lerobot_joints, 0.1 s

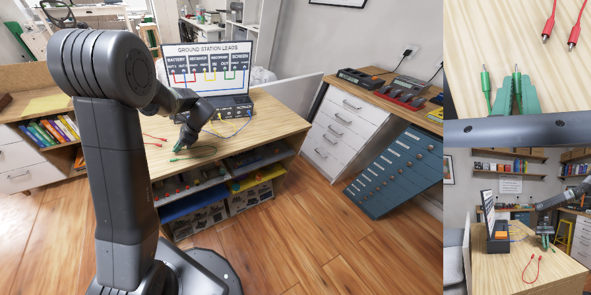R joints 69 37 80 37 77 -118, 297 -409 30, 49 35 -80, 58 -81 0, 10. Torso joints 356. Base. Head -60 45. Camera -129 -73 540, 35 -61 -71, -87 -50 0
{"j1.pos": 69.4, "j2.pos": 36.9, "j3.pos": 79.9, "j4.pos": 36.7, "j5.pos": 77.2, "j6.pos": -117.7, "grip.pos": 9, "t1.pos": 356.5, "forward.pos": 0.0, "left.pos": 0.0, "turn_left.pos": 0.0, "pan.pos": -59.9, "tilt.pos": 44.9}

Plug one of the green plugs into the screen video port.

{"j1.pos": 73.2, "j2.pos": 36.6, "j3.pos": 77.0, "j4.pos": 37.6, "j5.pos": 77.0, "j6.pos": -111.9, "grip.pos": 0, "t1.pos": 356.4, "forward.pos": 0.0, "left.pos": -0.1, "turn_left.pos": 0.0, "pan.pos": -59.9, "tilt.pos": 44.9}
